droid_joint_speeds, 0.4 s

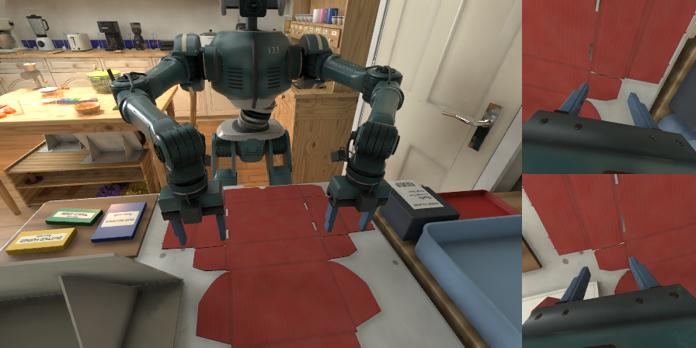R joints 85 20 -86 52 -92 87 -148, 611 -157 63, 0 6 -100, 0 100 6, 70. L joints 87 20 -94 54 -87 83 -146, 604 158 53, -1 -5 -100, 0 100 -5, 71. Torso joints 381. Base. Camera 981 -83 448, -83 10 -54, 12 99 1

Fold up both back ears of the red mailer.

[-0.10, -0.01, -0.03, 0.01, -0.04, -0.11, 0.01, 0.36, -0.15, -0.08, -0.03, -0.12, -0.05, -0.14, -0.05, 0.36, 0.000, 0.000, 0.000, 0.000]
